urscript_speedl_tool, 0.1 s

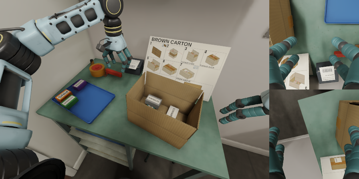R 312 275 132, 0 100 0, -85 0 52, 112, tips 18 -66 131, 19 66 131, -19 66 131, -19 -66 131. L -74 277 423, 1 100 0, -87 1 50, 57, tips 19 37 131, 19 -37 131, -19 -37 131, -19 37 131. Base. Head 18 46. Camera 513, 0 72 70, 100 0 0

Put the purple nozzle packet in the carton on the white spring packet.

speedl(in_tool([0.000, 0.000, 0.000, 0.00, 0.00, 0.00]), a=5) # right
rq_move(0) # right
set_thumb([0.000, 0.000, 0.000]) # right
set_index([0.000, 0.000, 0.000]) # right
set_middle([0.000, 0.000, 0.000]) # right
set_ring([0.000, 0.000, 0.000]) # right
speedl(in_tool([0.044, 0.274, 0.080, 0.00, 0.00, -0.06]), a=5) # left
rq_move(118) # left
set_thumb([0.000, 0.009, -0.001]) # left
set_index([0.000, 0.000, 0.000]) # left
set_middle([0.000, 0.000, 0.000]) # left
set_ring([0.000, 0.000, 0.000]) # left
set_base([0.000, 0.000, 0.00])
set_head([0.00, 0.00])
